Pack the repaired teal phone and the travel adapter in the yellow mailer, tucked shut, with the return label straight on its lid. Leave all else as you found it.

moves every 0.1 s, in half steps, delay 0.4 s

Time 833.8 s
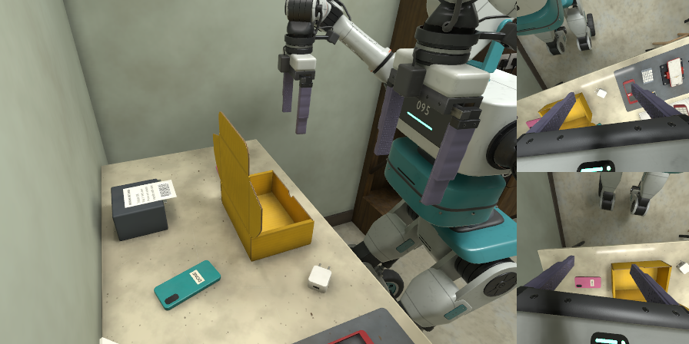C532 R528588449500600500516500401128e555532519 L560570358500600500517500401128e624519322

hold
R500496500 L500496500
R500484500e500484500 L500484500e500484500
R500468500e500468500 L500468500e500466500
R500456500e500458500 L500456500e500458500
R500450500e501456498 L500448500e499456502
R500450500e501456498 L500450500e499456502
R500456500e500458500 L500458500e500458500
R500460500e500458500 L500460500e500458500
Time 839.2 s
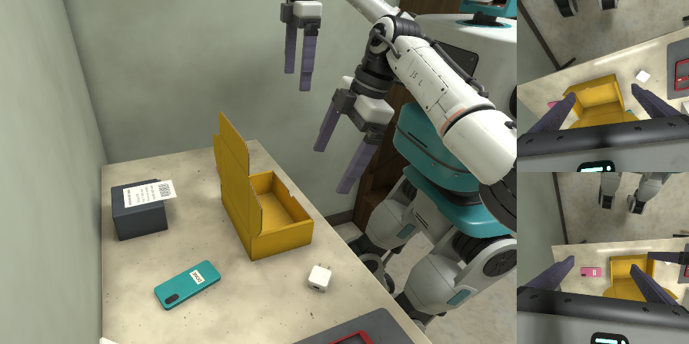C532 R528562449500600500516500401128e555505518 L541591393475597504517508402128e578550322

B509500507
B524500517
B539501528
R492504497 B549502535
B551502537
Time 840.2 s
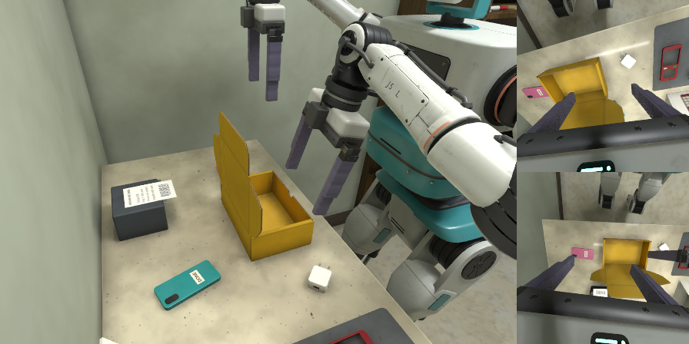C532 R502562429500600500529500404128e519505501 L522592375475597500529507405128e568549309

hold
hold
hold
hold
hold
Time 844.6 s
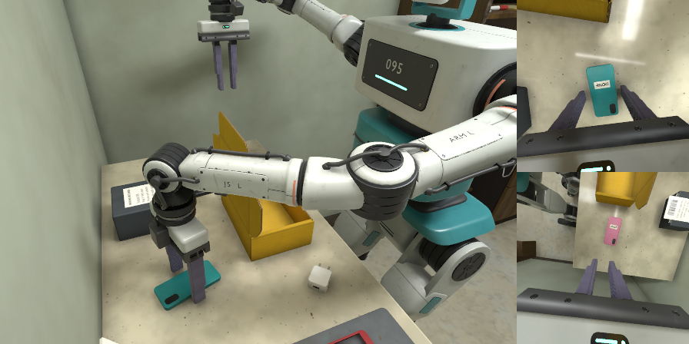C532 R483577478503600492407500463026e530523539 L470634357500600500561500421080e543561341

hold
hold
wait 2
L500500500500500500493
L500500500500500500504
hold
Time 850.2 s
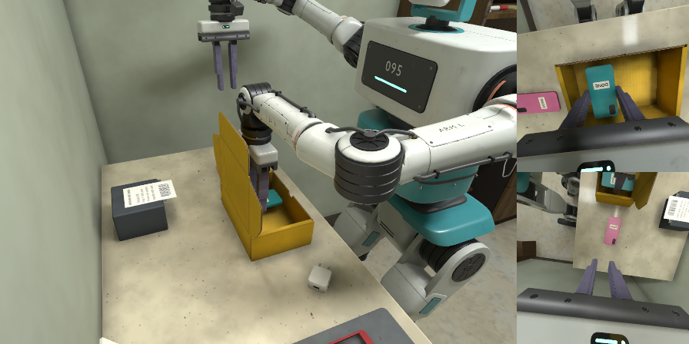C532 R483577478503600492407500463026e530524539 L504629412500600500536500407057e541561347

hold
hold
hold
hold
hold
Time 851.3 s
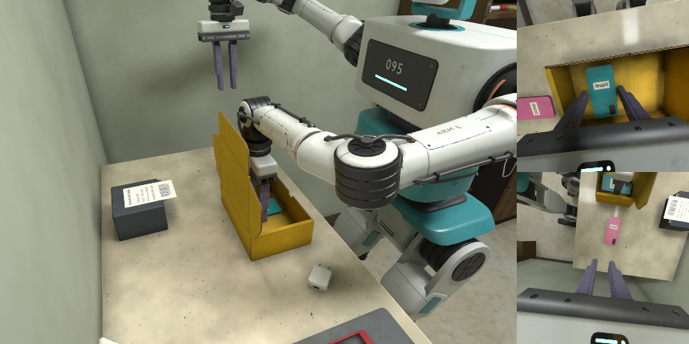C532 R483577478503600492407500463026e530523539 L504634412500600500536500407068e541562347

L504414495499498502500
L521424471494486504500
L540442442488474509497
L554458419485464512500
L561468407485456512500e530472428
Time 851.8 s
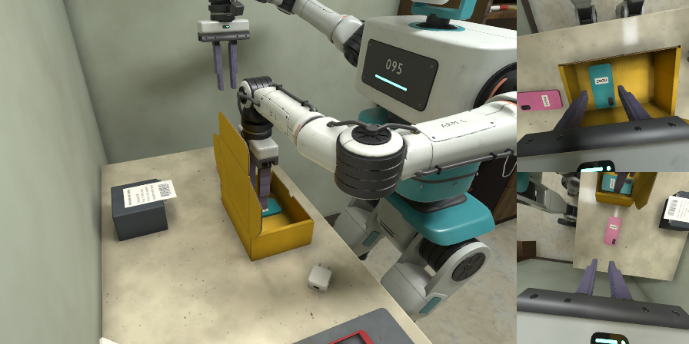C532 R483577478503600492407500463026e530523539 L504621412500600500537500407068e541557347

L559480400488454511500e542452424
Re500498500 L558494395490456509500e551458423
L556512397493458508500e555488422
L552530400495460507500
L548544407499466504500
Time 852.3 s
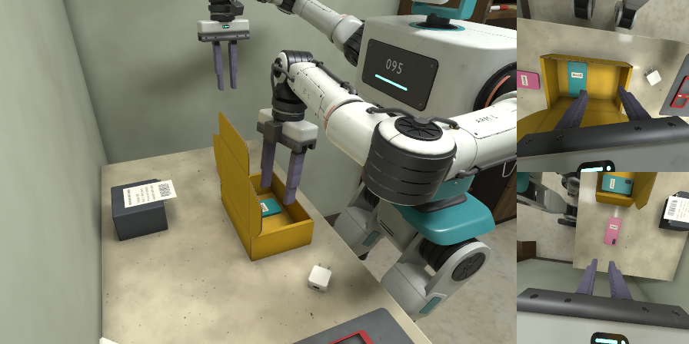C532 R483577478504600492407500463026e530523539 L516607393491599488563497422066e546548333

L543544415502472501500
L536536434502482501500
L527526454500490500500
L512514477501496498500
hold
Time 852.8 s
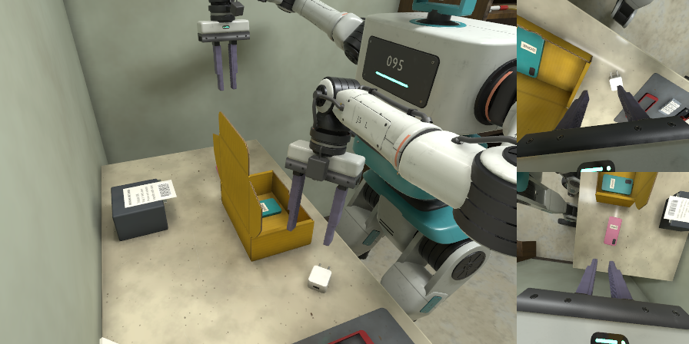C532 R483577478504600492407500463026e530522540 L530614366489598481587500450065e562546311

hold
L500500500
L500504500
L500524500
L500546500
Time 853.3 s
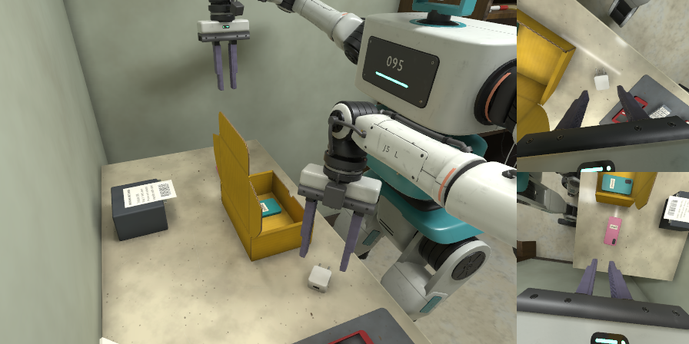C532 R483577478503600492407500463026e530522540 L535619358491598482590500456065e573549302

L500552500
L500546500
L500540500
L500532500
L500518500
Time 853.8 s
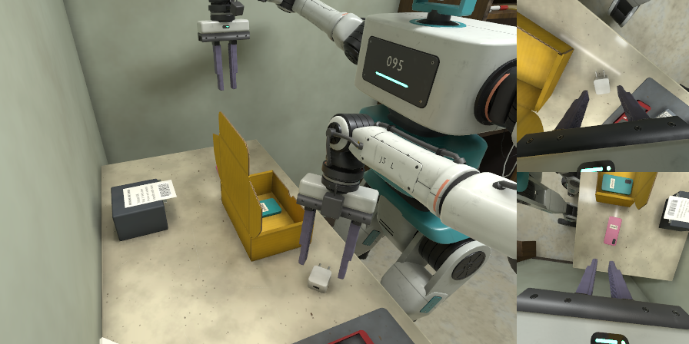C532 R483577478503600492407500463026e530522540 L535625358491598481590500456065e573552303

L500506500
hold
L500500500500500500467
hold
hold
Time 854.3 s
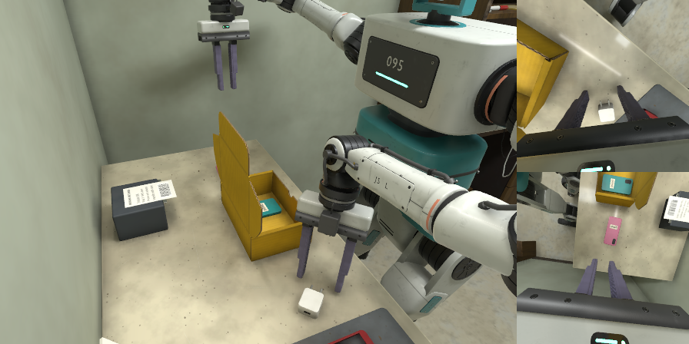C532 R483577478503600492407500463026e530522540 L535634358491598481590500456065e573557303

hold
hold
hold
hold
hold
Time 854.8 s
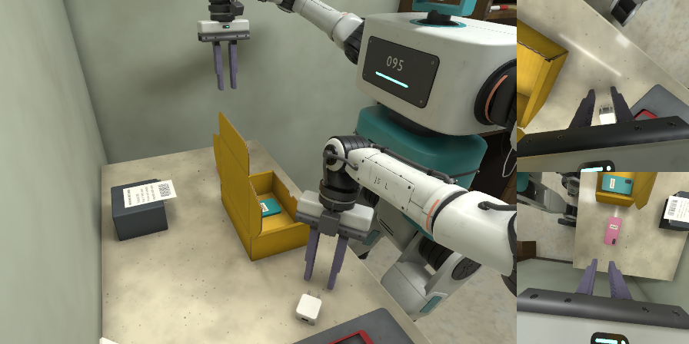C532 R483577478503600492407500463026e530522540 L535634358491598481590500456032e573557303

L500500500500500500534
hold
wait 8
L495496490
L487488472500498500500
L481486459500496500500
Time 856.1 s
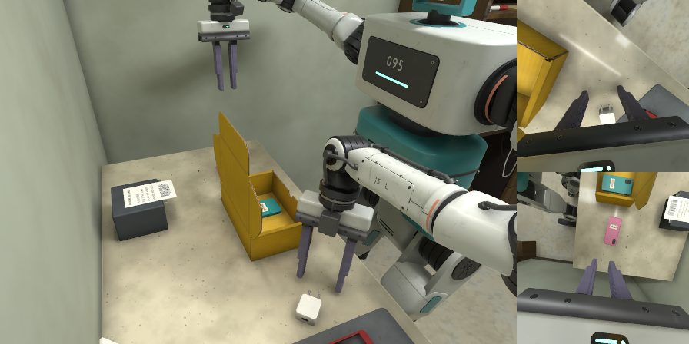C532 R483577478503600492407500463026e530522540 L535634358491598481590500456066e573557303

L479492457500496500500
L481498459
L483504464e516492491
L484508467e513492492
L484512467
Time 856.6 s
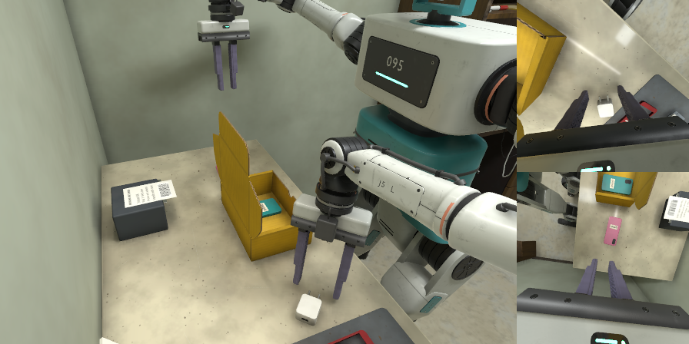C532 R483577478503600492407500463026e530522540 L532631351491598481591500457066e576555301

L488510474
L496504488
hold
hold
L500500500500500500466
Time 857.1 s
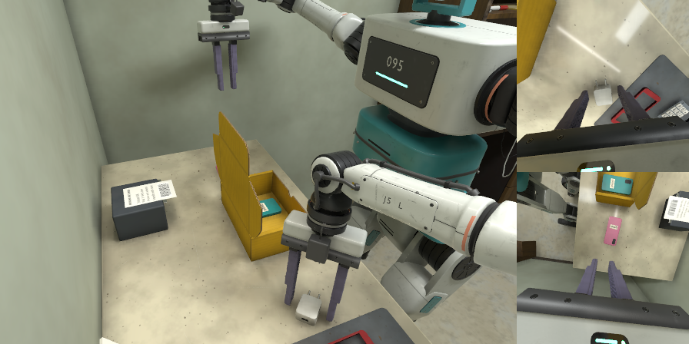C532 R483577478503600492407500463026e530522540 L527633342492598481591500458066e581554299

hold
hold
hold
hold
hold
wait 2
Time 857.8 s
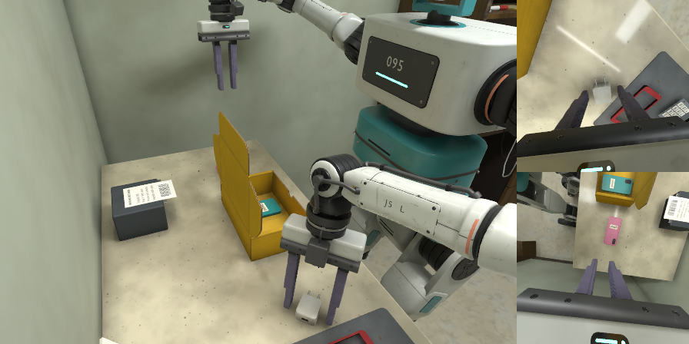C532 R483577478503600492407500463026e530522540 L527633341492598481591500458052e582554298

L500500500500500500494
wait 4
L499480502
L498460506499502502500
L495450526498514506500
L489450549495528507500
L483448572495542507500
L477446588495550507500e444472531
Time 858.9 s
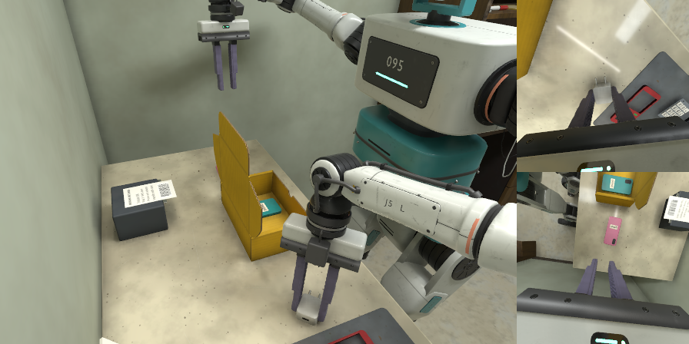C532 R483577478503600492407500463026e530522540 L527630341491598481591500458037e582552298

L471446594497554503500e435470539
L467454594497556497500e434470549
L463468593501552492500
L461482592503544491500
L462494590503530492500
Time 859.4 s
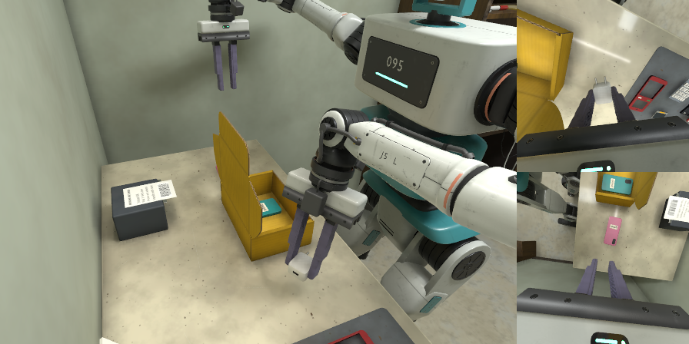C532 R483577478503600492407500463026e530522540 L523618356480596482574503433037e573548302

L465504585501516496500
L473506569503508499500
L481506548502502501500
L491502525
hold
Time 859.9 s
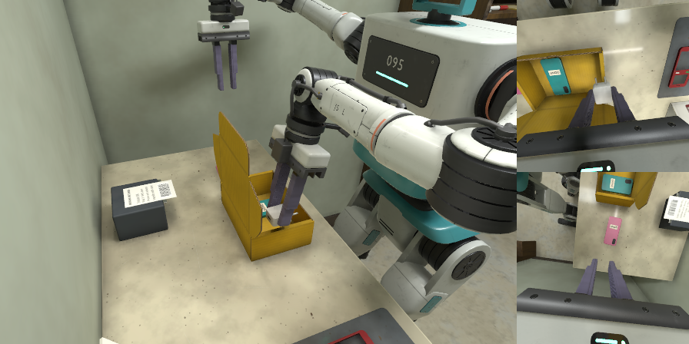C532 R483577478503600492407500463026e530522540 L512610384481598491538499408037e552544322

L500500500
hold
L500504500
L500524500e501506498
Re500502500 L501548498e500518500
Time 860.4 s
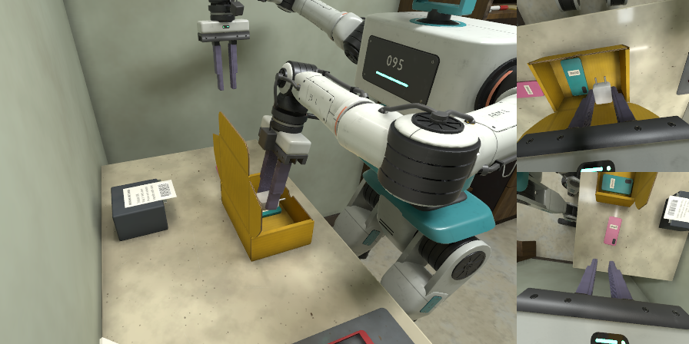C532 R483577478503600492407500463026e530522540 L509611393481598492536500407037e549545328

L500564500e500528500
L500568500e499532504
L500556500e502534501
L500540500e502524501
L500532500
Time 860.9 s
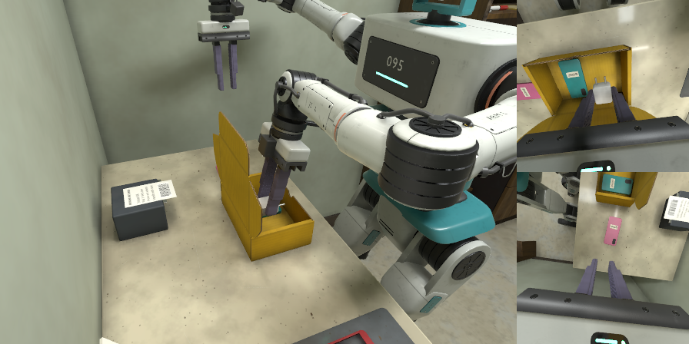C532 R483577478503600492407500463026e530522540 L509617393481598492537500407037e549547328

L500528500500502500511
L500516500
hold
hold
hold
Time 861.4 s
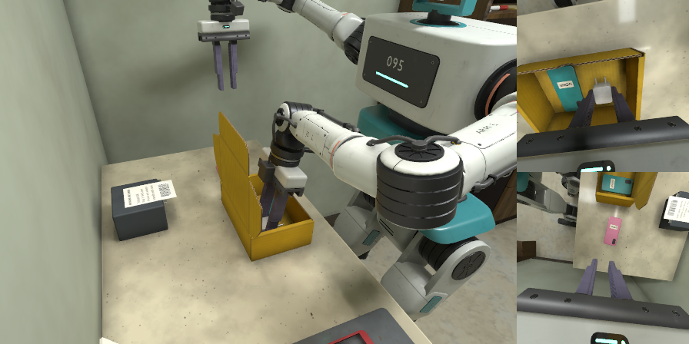C532 R483577478504600492407500463026e530522540 L509631393481598492536500407037e549555328

hold
R499500496 L500494500
R496504475 L500470500
R492508451 L500442500
R488510426 L500418500500502500500
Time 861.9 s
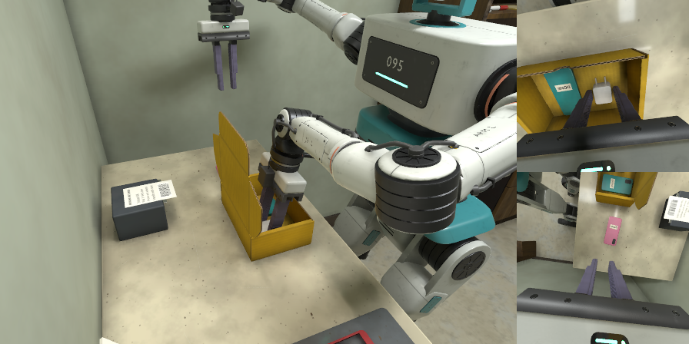C532 R483577478503600492407500463026e530522540 L509633393481598493536500407048e549555328

R485512405 L499404502497510501500
R482516394e452466421 L504394514494530504500e499434502
R482516390 L506388525490550509466
R486516395 L503392529490562511500
R490518403 L496400530490564509500
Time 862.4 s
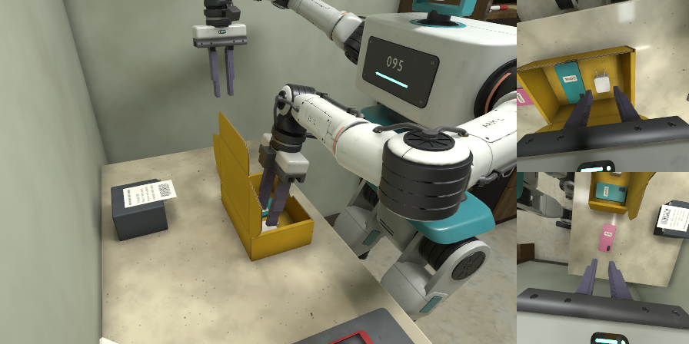C532 R481579463504600492407501463026e522517529 L509616393480598493533500405048e549547327

R491516423 L487404529488564509500
R493510447 L480408531490564511500
R497504473 L472412530490564511500
L461416526490564511500
L447422524492564512500
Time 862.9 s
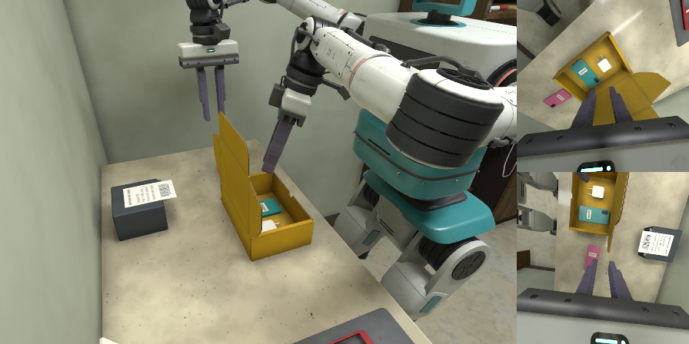C532 R477584436504600493407501463026e511513507 L508587400468595498478491403014e549530329

L435430522492564510500e499480515
L417450517492562510500
L406470513492558512500
L417490507492546510500
L437500503495532507500
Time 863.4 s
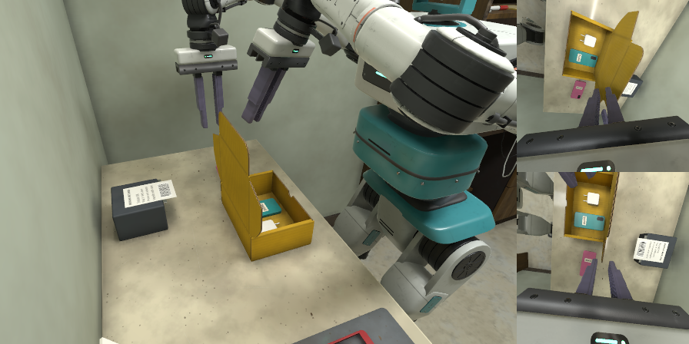C532 R477584433504600492407500463026e510513504 L498566407462592511432480429014e550525331

L466504501498518506500
hold
L498500499
hold
hold
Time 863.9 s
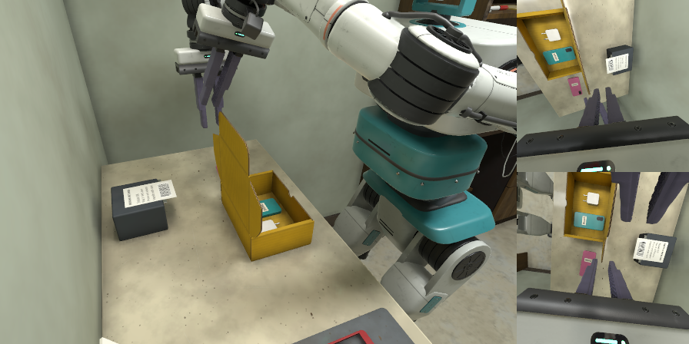C532 R477584433503600492407500463026e510513505 L478561409463590522411472465014e546525338

R498502499 L498500499 B499500500
R494500498 L494500498 B497500500
R491500497e499494491 L491500497 B495500500
R487500495 L489500496 B493500500
R485500495 L485500495 B492500500
R483500494 L481500493 B490500500
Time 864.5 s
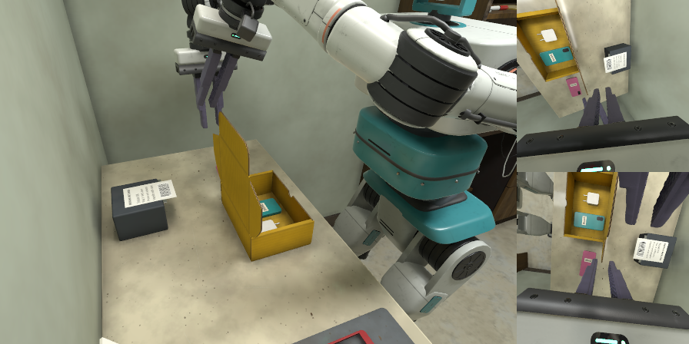C532 R477584433504600492407500463026e510513505 L477561409462590522411471466014e546526338

R477498492 L477500494 B489500500
R475498491 L477500494 B488500500
R475500493 L475500491 B487500500
R473502493 L472500490 B485500500
R470500489 L471498492 B484500500
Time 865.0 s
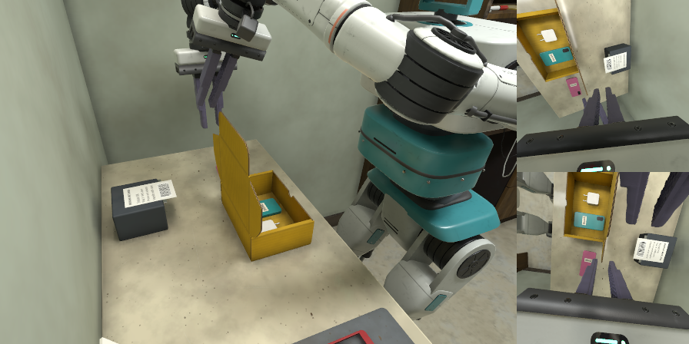C532 R477584433504600492407500463026e513513503 L477561409462590522411471466014e549526341

R470500489 L471498492 B484500500
R470500489 L470500489 B484500500
R470500489 L468502489 B484500499
R470500489 L470500489 B485500499
R470500489 L471500492 B485500500
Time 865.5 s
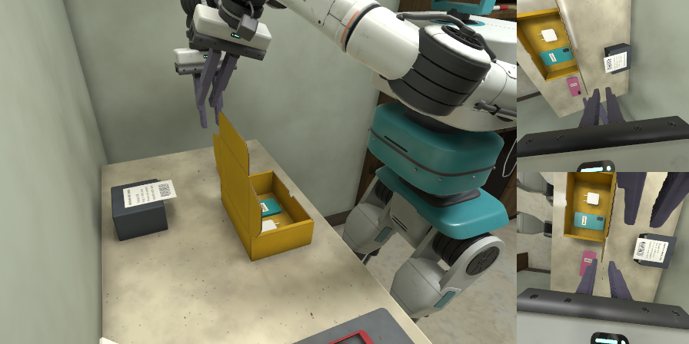C532 R477584433504600492407500463026e518515499 L478561410462590522411471466014e555526347

R471500492 L469500491 B485500500
R473500493 L474500491 B486500500
R475500491 L475498491 B487500500
R477502492 L477500492 B489500500
R481500493 L479500493 B490500500
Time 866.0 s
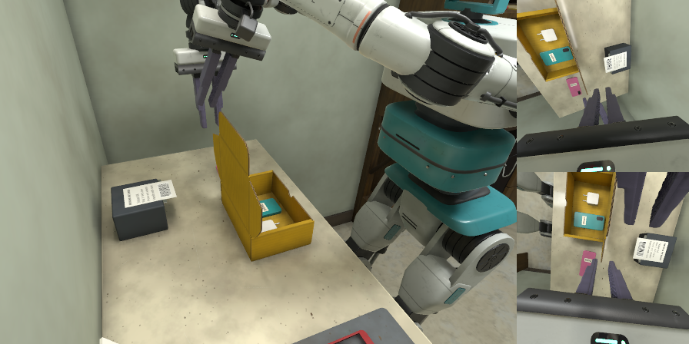C532 R477584433504600492407501463026e525518494 L477561410462590522411471466014e562526357

R482500496 L482500496 B491500500
R487500495 L486500497 B493500500
R491500497 L491498497 B495500500
R492500497 L492500497 B497500500
L496500499
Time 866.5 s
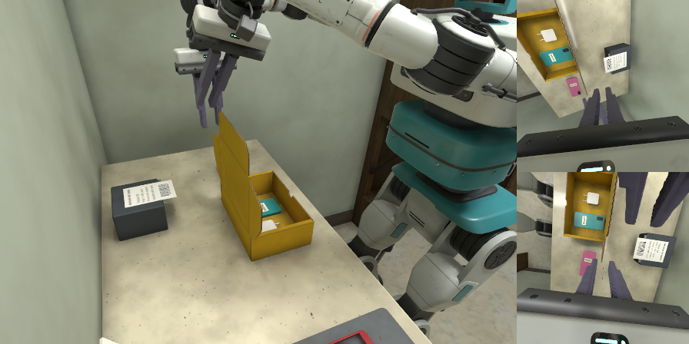C532 R477584433504600492407500463026e529520490 L477561409462590522411471466014e566526364

hold
hold
hold
hold
R503520499 L504516501
